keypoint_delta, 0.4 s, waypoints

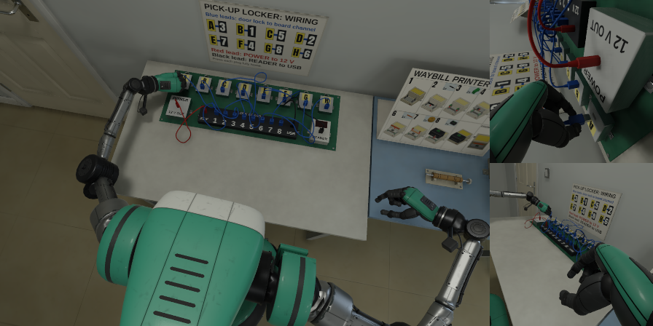R 414 839 146, -56 83 1, -40 -29 87, 12, tips 15 28 124, 15 66 126, 6 44 74, -10 40 66, -21 39 60. L -269 994 697, 16 62 77, -98 1 20, 3, tips 15 -36 124, 16 -61 126, 6 -45 62, -10 -43 56, -22 -42 51. Base. Camera 1061, 0 95 32, 100 0 0

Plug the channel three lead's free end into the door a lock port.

R500500500498499504502501496t500500500i500500499m500500500r500501499l500500500 L498503502507502497498501500t501488496i502512496m500500500r500501500l501501500 B500500500
